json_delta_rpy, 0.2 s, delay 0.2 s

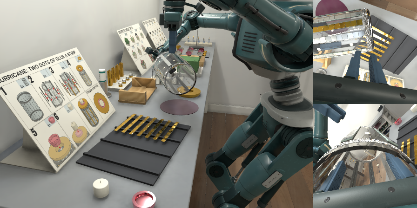R 388 -22 186, -26 97 -2, 74 19 -64, 82. L 389 80 289, 1 -1 -100, 11 99 0, 18. Base. Camera 397 949 459, 5 -92 -40, -100 -5 0

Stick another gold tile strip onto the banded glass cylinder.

{"right": {"position": {"x": 0.1, "y": -0.1, "z": 0.4}, "rotation": {"roll": 0.5, "pitch": -3.5, "yaw": -0.2}, "grip": 1.00}, "left": {"position": {"x": 0.7, "y": 21.9, "z": -15.3}, "rotation": {"roll": -0.3, "pitch": -0.2, "yaw": 15.1}}}
